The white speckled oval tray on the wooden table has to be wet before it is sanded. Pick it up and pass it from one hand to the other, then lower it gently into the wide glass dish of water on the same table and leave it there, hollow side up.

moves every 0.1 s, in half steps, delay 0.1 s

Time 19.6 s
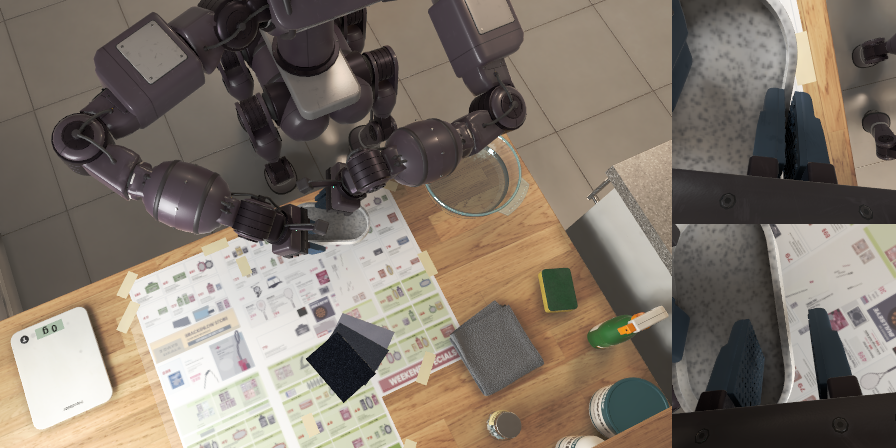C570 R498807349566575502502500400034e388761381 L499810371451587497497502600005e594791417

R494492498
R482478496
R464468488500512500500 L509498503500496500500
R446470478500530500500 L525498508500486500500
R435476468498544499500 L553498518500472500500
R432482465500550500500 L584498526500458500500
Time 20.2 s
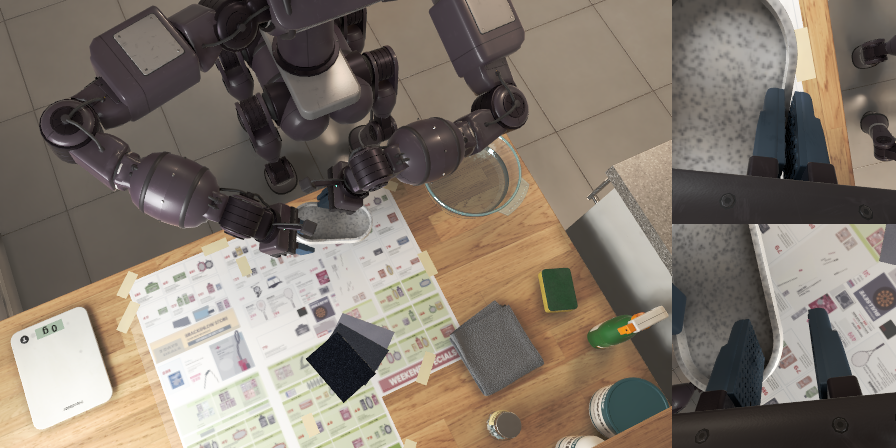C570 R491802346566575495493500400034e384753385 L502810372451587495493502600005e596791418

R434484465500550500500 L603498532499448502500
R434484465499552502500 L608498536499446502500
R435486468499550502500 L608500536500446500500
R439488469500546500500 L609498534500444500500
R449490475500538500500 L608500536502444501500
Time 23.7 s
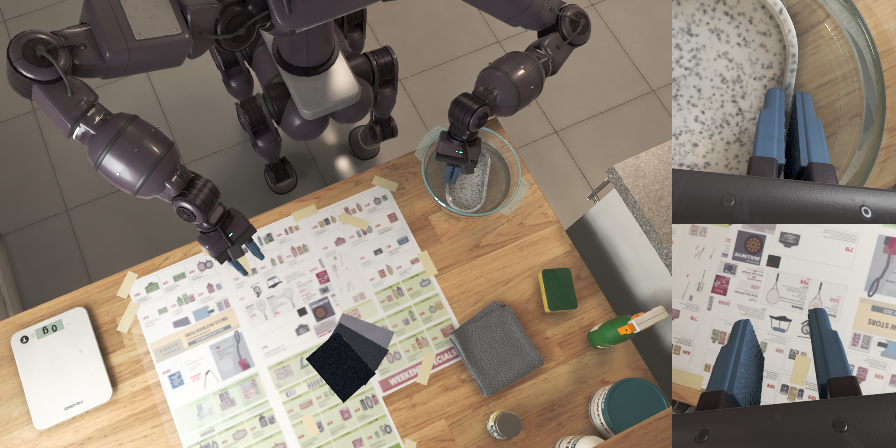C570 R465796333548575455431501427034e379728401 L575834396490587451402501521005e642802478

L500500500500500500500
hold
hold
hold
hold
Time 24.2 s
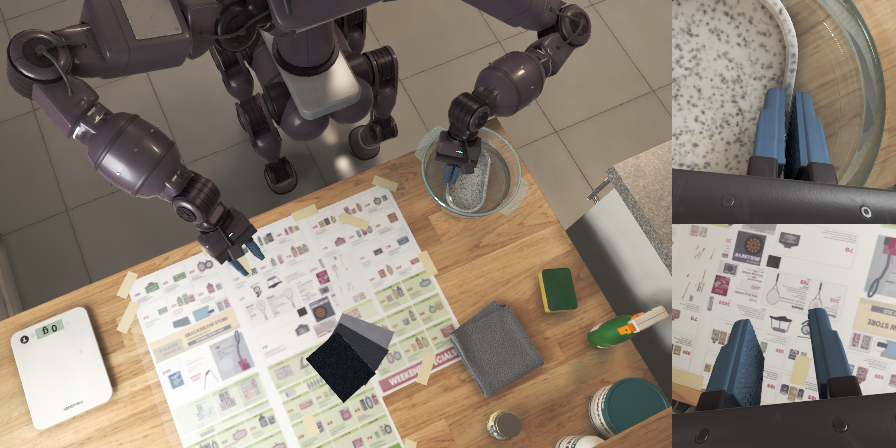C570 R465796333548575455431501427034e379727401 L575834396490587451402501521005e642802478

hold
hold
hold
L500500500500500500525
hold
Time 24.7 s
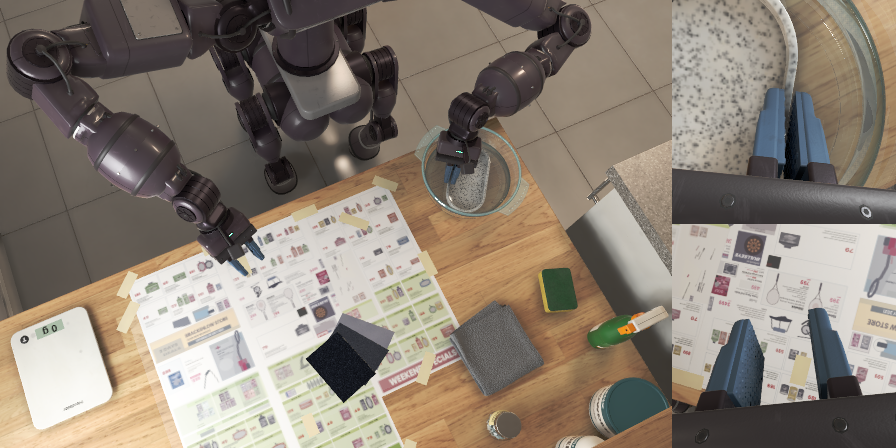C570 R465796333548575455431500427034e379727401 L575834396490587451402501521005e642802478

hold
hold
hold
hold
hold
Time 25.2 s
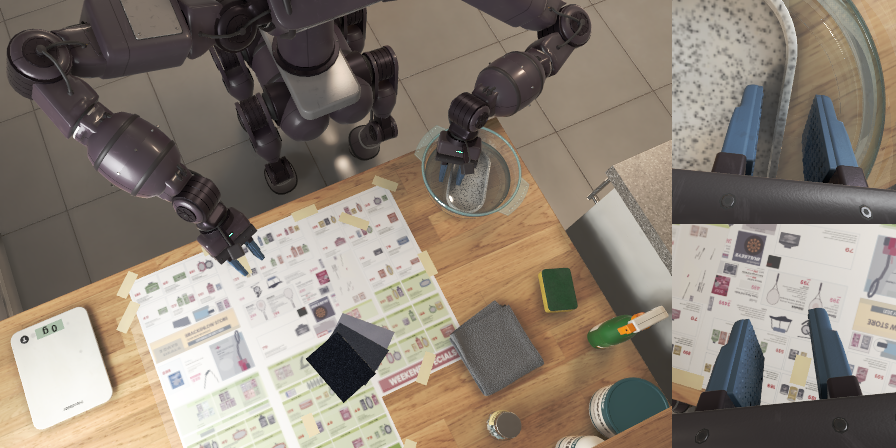C570 R465796333548575455431500427034e379727401 L575834396490587451402501521030e642802478

L500492500
L499478502499498502500
L501456503
L501434503
L502418507498500499500
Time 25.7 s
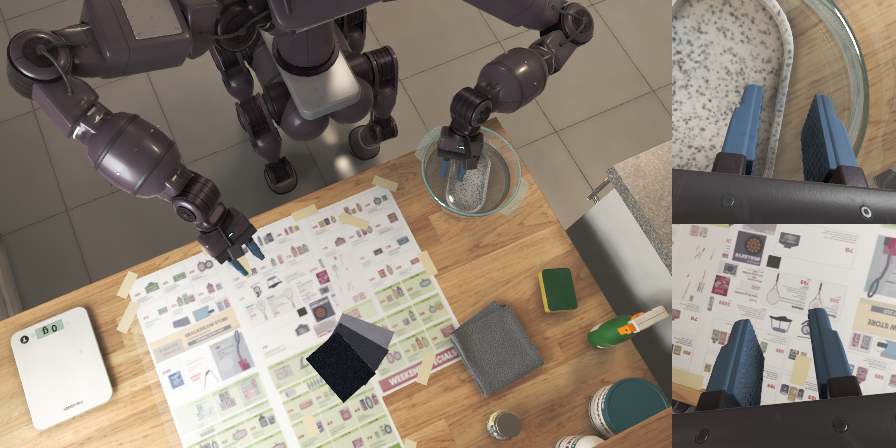C570 R465796333548575455431500427034e379727401 L575826397490586451402500520030e643798477

L503416516497500501500
L506422527495500503500
L508428539493500502500e525448527
L507444536494500500500
L504464525494500500500
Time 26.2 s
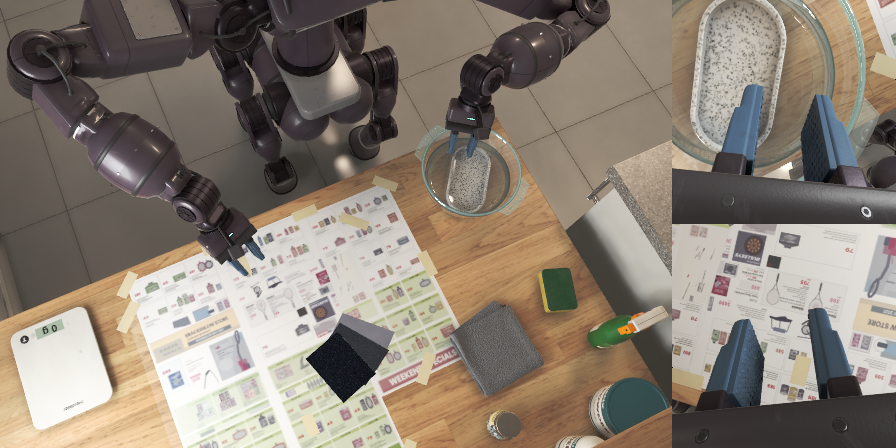C570 R465796333548575455431500427034e379727401 L576806404489584446402500520030e648786480

L502482513e506494513
L503486509497500501500e497518509
L501484511497502501500e487548506
L496486507498502499500e460602493
L499492504e430648483
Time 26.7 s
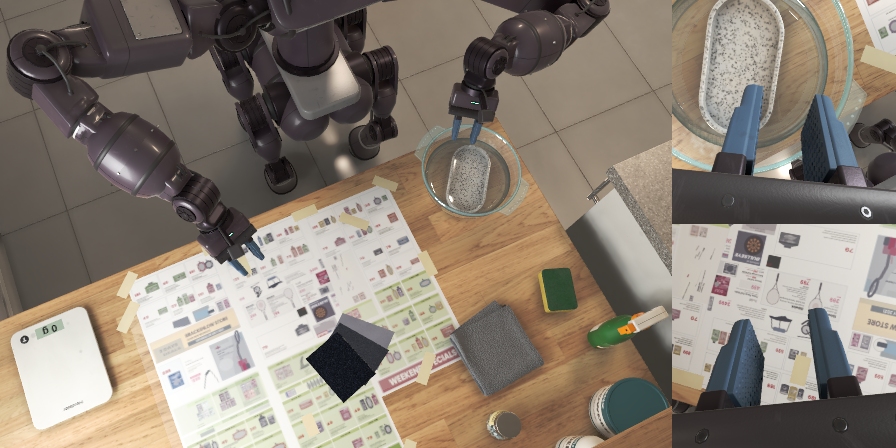C570 R465796333548575455431500427034e379727401 L577802407488582444402500521030e648790483

L503500503500498500500e435622487
L505504504e466558495
hold
L500500500500500500500
hold
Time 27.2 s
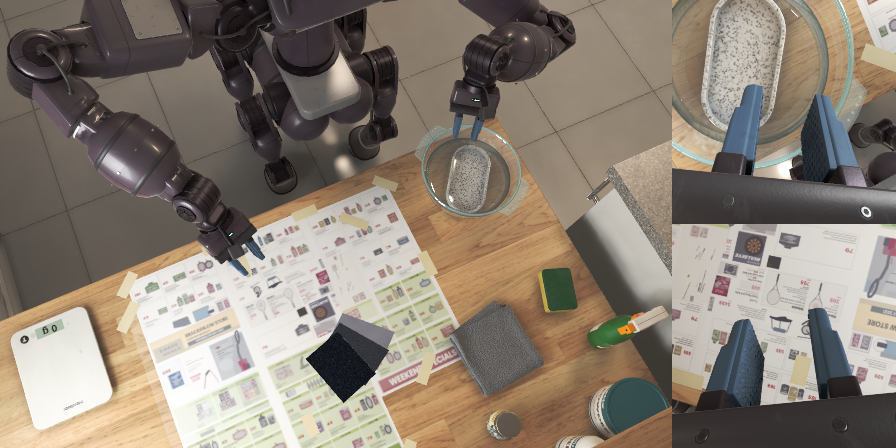C570 R465796333548575455431500427034e379727401 L577801408489582444402500520030e637812481

hold
hold
hold
hold
hold
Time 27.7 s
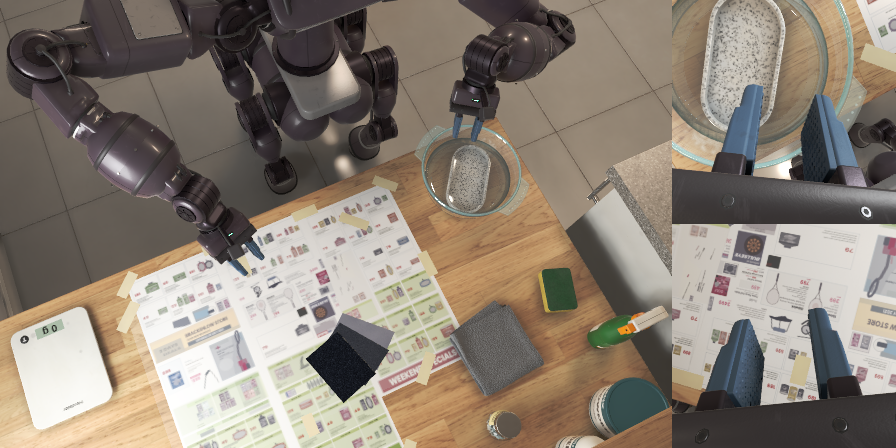C570 R465796333548575455431500427034e379727401 L577801408488582444402500520030e637812481

hold
hold
hold
hold
hold
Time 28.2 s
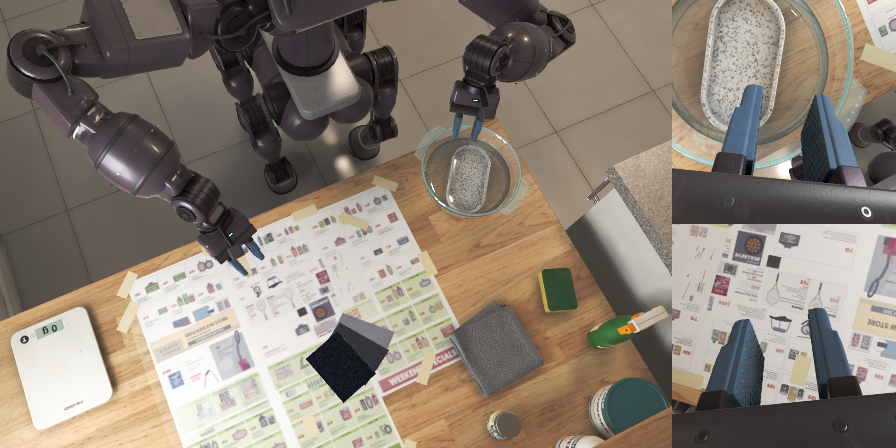C570 R465796333548575455431500427034e379727401 L577801408488582444402500520030e637812481

hold
hold
hold
hold
hold
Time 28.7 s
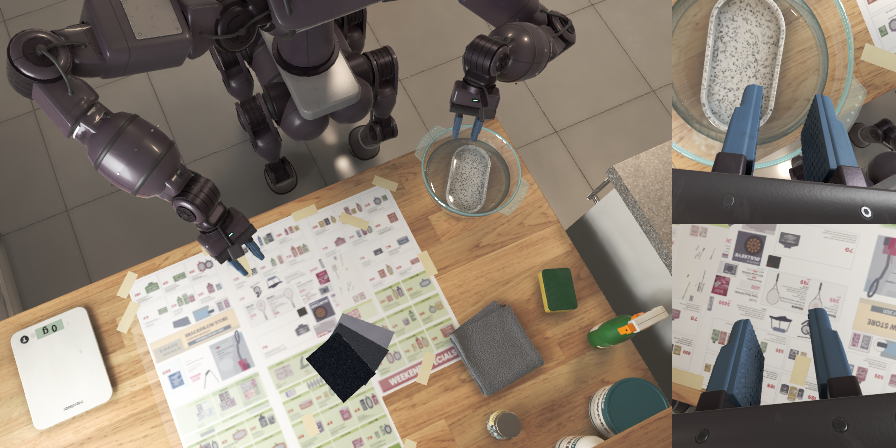C570 R465796333548575455431500427034e379727401 L577801408488582444402500520030e637812481

done
